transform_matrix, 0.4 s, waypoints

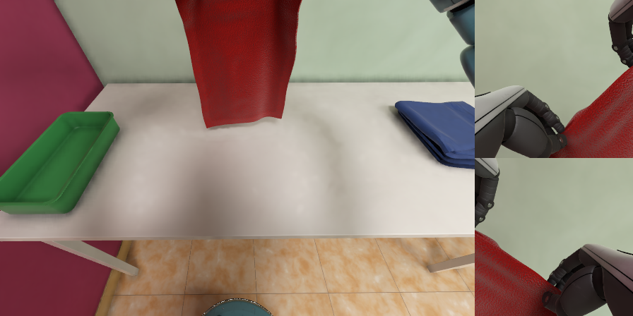R 684 -84 1226, 41 9 -91, 91 0 41, 4, tips 16 42 121, 21 60 124, 4 61 124. L 683 79 1227, 41 -9 -91, -91 0 -41, 1, tips 16 -41 123, 21 -57 125, 4 -58 124. Base. Head 0 50. Camera 172 0 1291, 64 0 -77, 0 -100 0
right matrix: -0.033 0.913 0.407 0.684 0.996 -0.003 0.087 -0.084 0.080 0.408 -0.909 1.226; gripper: 0.004; thumb: 0.016 0.042 0.121; index: 0.021 0.060 0.124; middle: 0.004 0.061 0.124
left matrix: -0.037 -0.913 0.406 0.683 -0.996 -0.001 -0.094 0.079 0.086 -0.407 -0.909 1.227; gripper: 0.001; thumb: 0.016 -0.041 0.123; index: 0.021 -0.057 0.125; middle: 0.004 -0.058 0.124
base: 0.000 0.000 0.000
head: -0.002 0.872

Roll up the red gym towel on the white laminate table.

right matrix: -0.033 0.913 0.407 0.684 0.996 -0.003 0.087 -0.083 0.080 0.408 -0.909 1.226; gripper: 0.000; thumb: 0.016 0.047 0.119; index: 0.021 0.055 0.122; middle: 0.004 0.059 0.123
left matrix: -0.038 -0.913 0.406 0.684 -0.996 -0.001 -0.094 0.079 0.086 -0.408 -0.909 1.227; gripper: 0.000; thumb: 0.017 -0.051 0.119; index: 0.021 -0.048 0.122; middle: 0.004 -0.054 0.123
